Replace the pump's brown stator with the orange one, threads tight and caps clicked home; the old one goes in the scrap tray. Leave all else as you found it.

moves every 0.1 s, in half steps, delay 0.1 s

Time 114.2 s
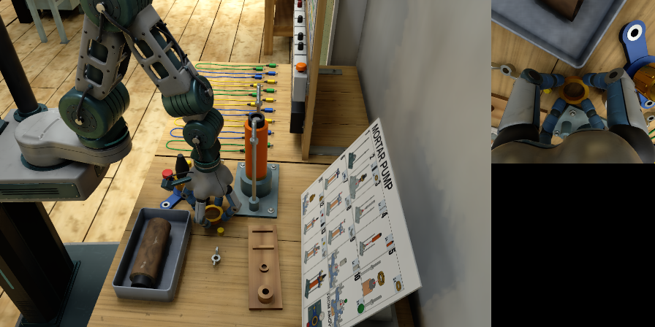C543 R476692416500600500534500594050t500466657i536500657m500535657r467500656e443565425

R501406508500516500500
R503398516500520502500
R504398526502520502500
R504400534502520500500
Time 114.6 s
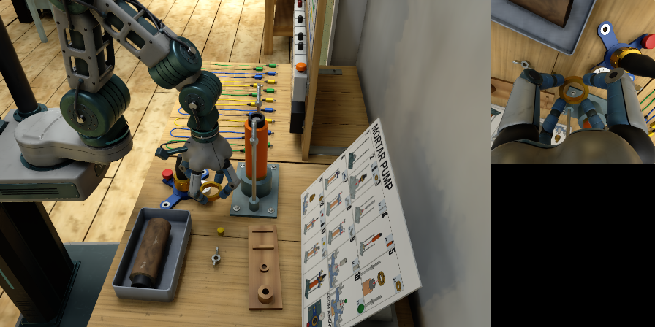C543 R476669419500600500547500588050t500466657i536500657m500535657r467500656e421559433

R505404542500520500500
R507408551500520502500e457502539
R512412557500520502500
R520414559500520502500
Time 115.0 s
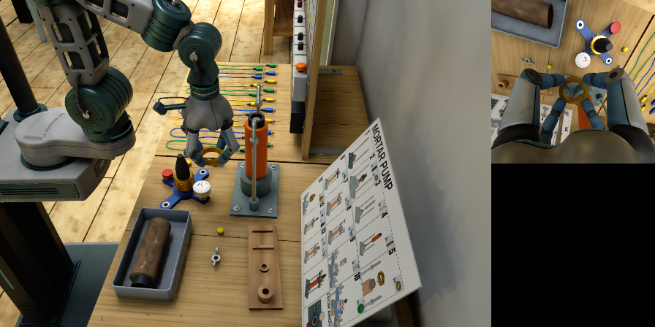C543 R478649429501600499559500580050t500466657i536500657m500535657r467500656e411559440

R530416554502520502500
R543418547502520502500
R562426534502520500500
R575434523500520500500
